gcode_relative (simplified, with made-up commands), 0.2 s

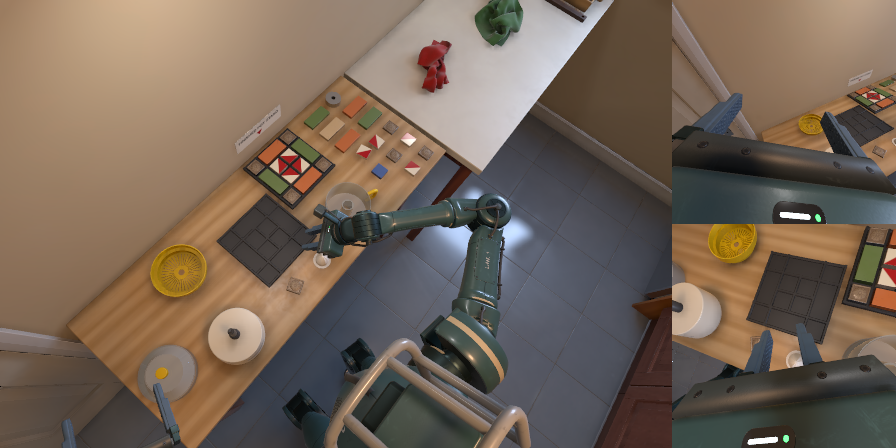R 479 -154 163, 47 40 -79, 64 -77 -1, 34. L 374 319 468, 96 -17 -24, -25 -89 -38, 110. Base. Camera 235 83 1144, 22 -31 -93, -65 -76 9

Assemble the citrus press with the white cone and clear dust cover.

T1 G91 G1 X-1.8 Y-46.2 Z-14.0 A-0.8 B1.1 C-5.4 S33.7
